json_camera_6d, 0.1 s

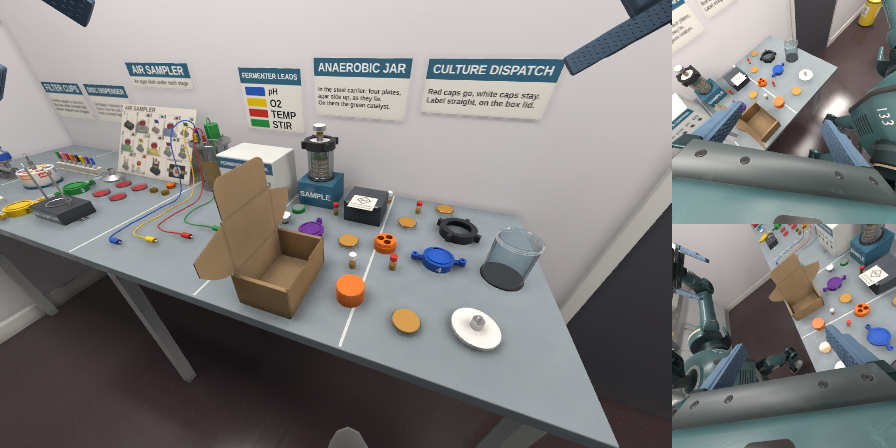R 219 -155 201, -76 39 52, 48 -20 85, 110. L -180 -115 146, 67 32 67, 22 78 -59, 110. Base. Head 2 34. Camera 453, 0 -83 -56
{"right": {"position": [0.219, -0.155, 0.201], "rotation": [-0.436, -0.899, 0.038, 0.484, -0.198, 0.852], "gripper": 0.110}, "left": {"position": [-0.180, -0.115, 0.146], "rotation": [0.712, -0.537, -0.452, 0.216, 0.780, -0.587], "gripper": 0.110}, "base": [0.000, 0.000, 0.000], "head": [0.040, 0.599]}

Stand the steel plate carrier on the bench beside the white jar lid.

{"right": {"position": [0.219, -0.155, 0.201], "rotation": [-0.436, -0.899, 0.038, 0.485, -0.199, 0.852], "gripper": 0.110}, "left": {"position": [-0.181, -0.115, 0.146], "rotation": [0.712, -0.537, -0.452, 0.216, 0.780, -0.587], "gripper": 0.110}, "base": [0.046, 0.027, 0.078], "head": [0.040, 0.598]}
